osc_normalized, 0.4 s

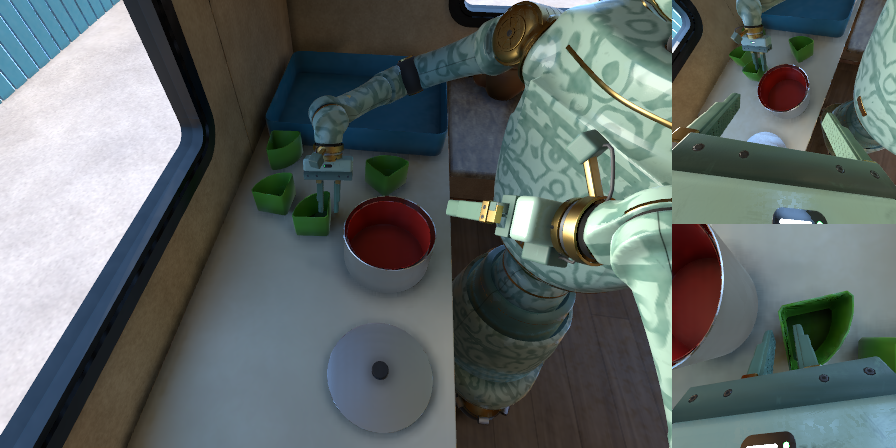R 474 -269 72, 21 46 -86, 91 -41 0, 25. L 339 54 355, 7 -74 -67, -89 26 -38, 110. Base. Camera 635 270 756, -19 -57 -80, -93 36 -3

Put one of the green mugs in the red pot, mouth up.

[0.002, 0.002, -0.005, 0.000, 0.000, 0.000, 1.00, 0.000, 0.000, 0.000, 0.000, 0.000, 0.000, -1.00, 0.000, 0.000, 0.000]
